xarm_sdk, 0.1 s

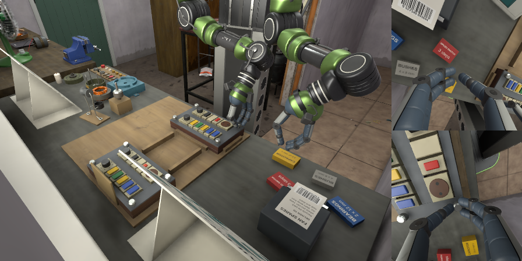R 271 186 70, -1 -1 -100, -95 30 1, 8, tips 0 -13 145, 12 12 147, -12 13 146. L 371 377 129, 18 -17 -97, 19 -96 20, 5, tips 0 12 146, 12 -10 147, -12 -10 147. Base. Camera 941 479 558, -66 -48 -59, -57 82 -3
right.set_servo_cartesian([271.3, 185.8, 69.8, 179.4, -0.5, -107.5])
right.set_gripper_position(55)
right.move_thumb(0.0, -13.2, 145.4)
right.move_index(11.5, 11.5, 147.0)
right.move_middle(-11.5, 12.6, 146.4)
left.set_servo_cartesian([370.9, 376.8, 128.8, 168.5, -8.0, 12.6])
left.set_gripper_position(32)
left.move_thumb(0.0, 11.7, 145.7)
left.move_index(11.5, -10.3, 146.5)
left.move_middle(-11.5, -10.0, 147.0)
base.move(0.0, 0.0, 0.0)

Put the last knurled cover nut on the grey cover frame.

right.set_servo_cartesian([271.7, 185.8, 65.5, 179.5, -0.4, -107.5])
right.set_gripper_position(0)
right.move_thumb(0.0, -8.3, 143.6)
right.move_index(11.5, 7.0, 145.1)
right.move_middle(-11.5, 8.4, 144.9)
left.set_servo_cartesian([370.5, 376.7, 129.0, 168.5, -8.1, 12.6])
left.set_gripper_position(35)
left.move_index(11.5, -10.7, 146.6)
left.move_middle(-11.5, -10.0, 146.2)
base.move(0.1, -0.2, 0.0)
